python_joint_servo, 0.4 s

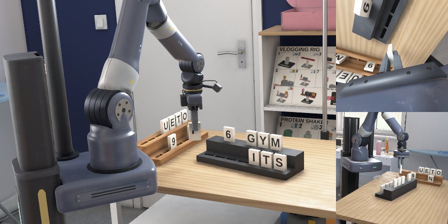R joints -29 33 102 1 46 45, 401 192 940, -1 1 -100, -29 -96 -1, 11. Torso joints 544. Base. Camera -296 -1511 1472, 32 91 -25, 93 -35 -7
arm.servo_j([-0.504, 0.573, 1.773, 0.020, 0.797, 0.784])
arm.gripper.move(0.011)
torso.move(0.544)
base.move(0.000, 0.000, 0.000)

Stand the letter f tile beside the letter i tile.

arm.servo_j([-0.251, 0.688, 1.614, 0.005, 0.835, 1.082])
arm.gripper.move(0.000)
